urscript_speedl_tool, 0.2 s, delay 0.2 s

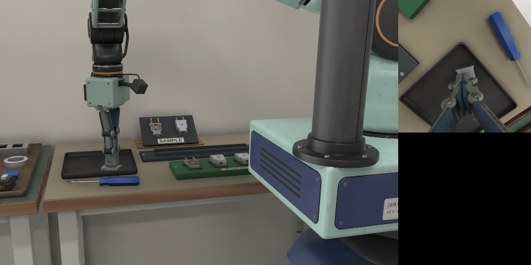R -191 298 937, 0 100 1, -22 1 -98, 0. Base. Camera 1179, 0 25 97, 100 -1 0

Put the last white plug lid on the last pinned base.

speedl(in_tool([-0.025, -0.002, -0.070, 0.00, 0.00, 0.00]), a=5)
rq_move(187)
set_base([0.000, 0.000, 0.00])
